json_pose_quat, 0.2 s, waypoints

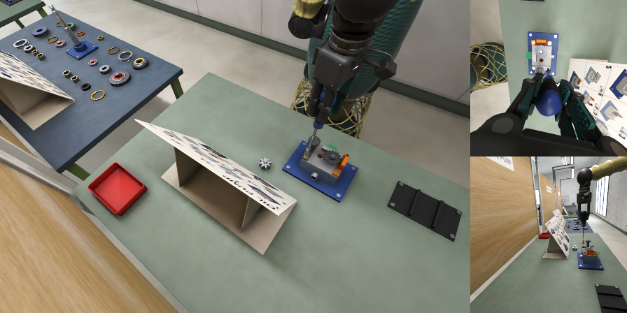R 723 -21 294, 0 0 -100, 90 -43 0, 31. Base. Camera 1113 -22 674, -44 -29 -85, -43 90 -8
{"arm": {"position": [0.723, -0.021, 0.294], "rotation": [0.001, 0.845, 0.535, 0.000], "gripper": 0.031}, "base": [0.000, 0.000, 0.000]}

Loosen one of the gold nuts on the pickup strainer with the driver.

{"arm": {"position": [0.722, -0.021, 0.291], "rotation": [-0.001, 0.847, 0.532, 0.000], "gripper": 0.000}}
